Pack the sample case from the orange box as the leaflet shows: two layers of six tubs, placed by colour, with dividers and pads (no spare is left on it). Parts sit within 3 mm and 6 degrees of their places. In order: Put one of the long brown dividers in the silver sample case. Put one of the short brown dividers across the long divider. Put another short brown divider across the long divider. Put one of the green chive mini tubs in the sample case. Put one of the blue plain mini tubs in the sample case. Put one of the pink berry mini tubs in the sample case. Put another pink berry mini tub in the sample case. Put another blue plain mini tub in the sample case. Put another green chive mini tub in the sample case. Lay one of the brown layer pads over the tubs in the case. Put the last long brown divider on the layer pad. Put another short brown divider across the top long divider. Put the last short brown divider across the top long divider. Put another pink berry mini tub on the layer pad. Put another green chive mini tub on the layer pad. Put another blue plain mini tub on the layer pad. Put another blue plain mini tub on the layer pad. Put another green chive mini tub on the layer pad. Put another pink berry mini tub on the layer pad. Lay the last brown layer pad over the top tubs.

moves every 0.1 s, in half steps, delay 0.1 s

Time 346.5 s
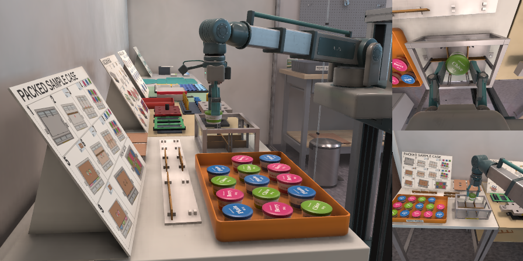C514 R515553521500600500490500600053e536498535

R499572502
R498558499
R498540499
R500522500
R500510500500500500510
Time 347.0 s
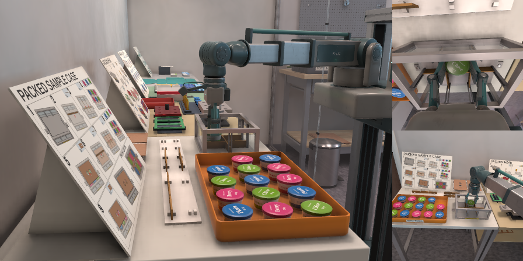C514 R515568521500600500490500600053e536511535

R500504500500500500507
hold
hold
hold
hold
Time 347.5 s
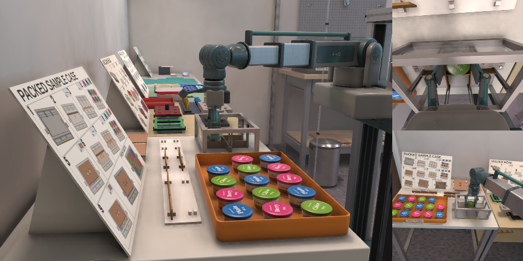C514 R515569521499600500490500600060e536512535

R501478498
R504454493500496500500
R516420477500488500500
R530400455501478498500
R551412424501466498500
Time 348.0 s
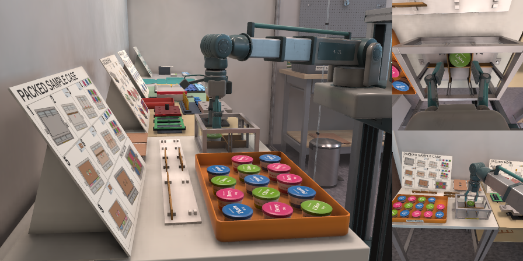C514 R517559518499600500486500599060e537506534

R567440398500458500500
R579476380500452500500
R583500373500450500500
R586520372498450499500
R584532376498450499500
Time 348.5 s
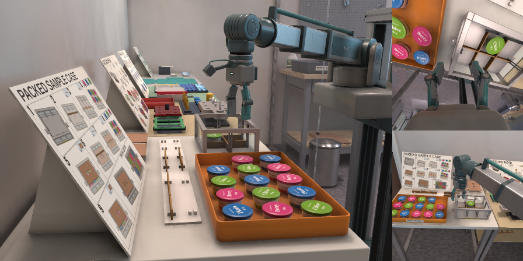C514 R533550494499600500453499588060e549495514

R577550383498452499500
R567566398500458500500
R547570430500472500500
R525560464498484499500
R508536488
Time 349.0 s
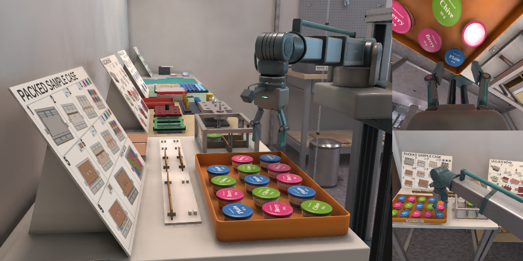C514 R548563471499600501427499569060e563505492

R501516498
R500504500500500500500
hold
R500500500
R500502500
R502516501
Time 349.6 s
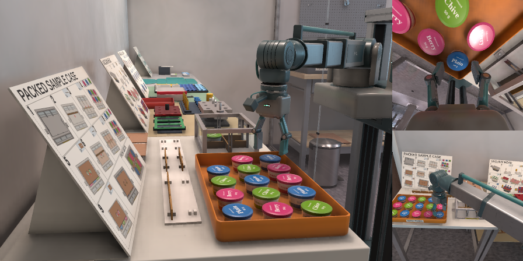C514 R549566470500600500426500568060e564510490

R502530501
R502530501
R500520500
R500510500
hold
